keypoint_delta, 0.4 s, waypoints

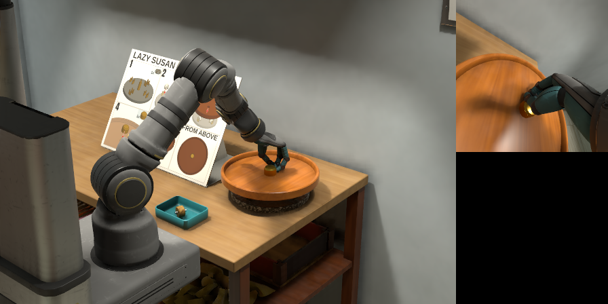R 99 843 1739, 1 100 1, 96 -1 28, 0, tips 25 46 96, 19 49 104, 6 53 104. Base. Camera 917, -1 42 91, 100 1 0

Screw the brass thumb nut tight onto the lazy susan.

R498498497460501485535501513t488468509i502516502m500512502 B500500500
